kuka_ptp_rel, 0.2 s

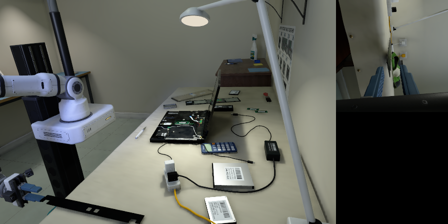R joints 92 69 109 84 90 91, 266 -420 11, 100 7 1, -1 1 100, 28. Torso joints 454. Base. Camera 962 -798 505, -39 85 -35, 92 39 -9

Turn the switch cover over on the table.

PTP_REL {A1 0.34, A2 -4.02, A3 1.78, A4 -1.74, A5 -0.51, A6 0.23}
GRIP(53.8)
